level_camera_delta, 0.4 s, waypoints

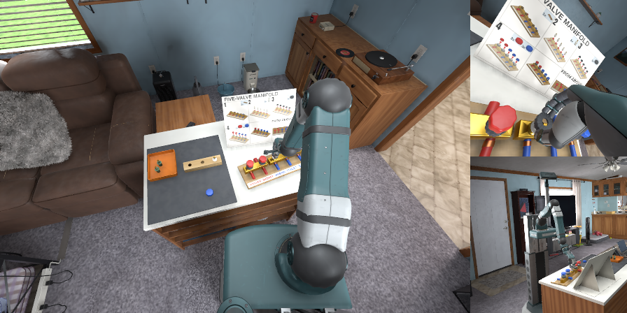R 216 828 578, -2 100 1, 13 -1 99, 32, tips 15 23 124, 24 70 126, 7 71 125. Base. Head 0 56. Camera 1744, 0 83 56, 100 0 0

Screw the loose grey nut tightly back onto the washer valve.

R500519501500502501485t500505499i500498500m500497499 B500500500 E499500
